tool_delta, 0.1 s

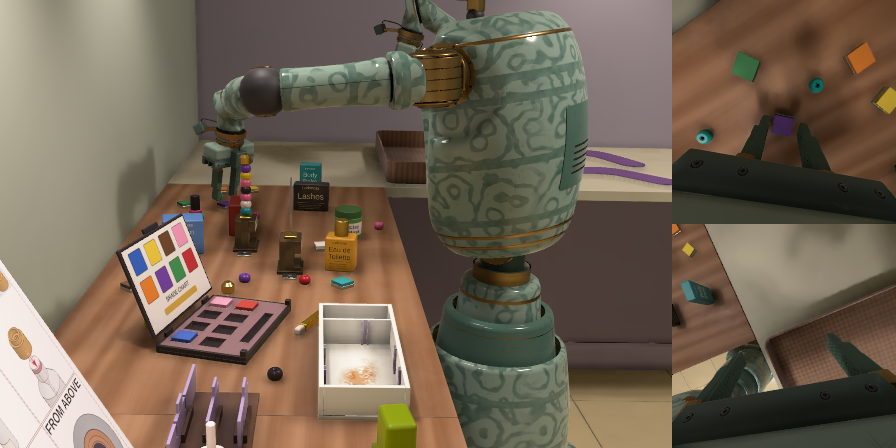R 157 261 2133, -26 97 4, 16 0 99, 110. L -243 465 1797, -12 99 12, 68 0 73, 38. Base. Camera 499, 1 28 96, 100 -2 0

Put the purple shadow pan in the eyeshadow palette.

R500500500 L497500512 B500500500
